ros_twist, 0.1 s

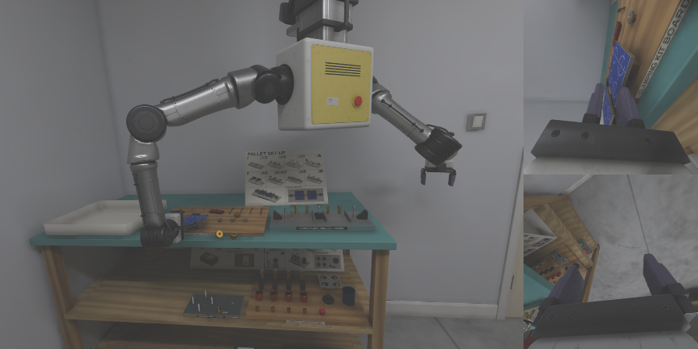R -119 -560 938, 1 0 -100, -76 -65 -1, 94. L 184 510 888, 82 -55 -16, -13 9 -99, 24. Base. Camera -714 638 1228, 87 -45 -20, -47 -88 -4

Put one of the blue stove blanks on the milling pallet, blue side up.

right_twist: {linear: {x: 0.000, y: 0.000, z: 0.000}, angular: {x: 0.00, y: 0.00, z: 0.00}}
right_gripper: {position: 0.094}
left_twist: {linear: {x: 0.024, y: -0.032, z: -0.037}, angular: {x: -0.07, y: -0.12, z: -0.01}}
left_gripper: {position: 0.024}
cmd_vel: {linear: {x: 0.000, y: 0.000}, angular: {z: 0.00}}
